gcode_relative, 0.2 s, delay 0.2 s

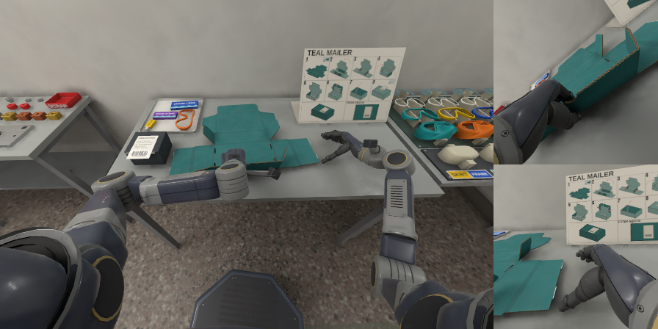R 625 -240 28, 22 70 -68, 97 -7 24, 96, tips 15 -12 123, 21 106 124, 4 106 125, -12 107 122, -28 103 103. L 479 76 29, 26 4 -97, -95 -17 -26, 0, tips 15 -39 124, 21 -52 125, 4 -52 124, -12 -51 121, -28 -49 109. Base. Head 7 51. Camera 109 8 518, 63 7 -78, 11 -99 0

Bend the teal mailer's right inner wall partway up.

T1 G91 G1 X-1.8 Y14.3 Z-0.3
T2 G91 G1 X0.0 Y-0.3 Z2.5
